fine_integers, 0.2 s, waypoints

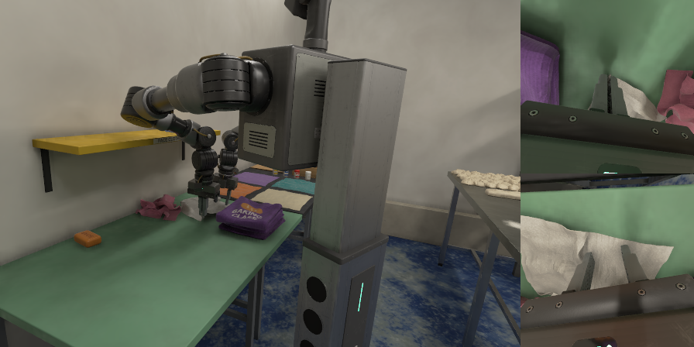R 598 -89 18, 12 6 -99, -78 -61 -13, 42. L 447 94 49, 8 -3 -100, 84 54 5, 3. Base. Camera -507 642 467, 74 -64 -23, -64 -76 6
59808,-8869,1756,-27211,13381,-1216,4165,44667,9367,4880,14636,26784,210,265,0,0,0

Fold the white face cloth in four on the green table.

61700,-8043,1534,-27172,13350,-1275,4155,45352,9950,4653,14767,26615,229,83,12,0,1
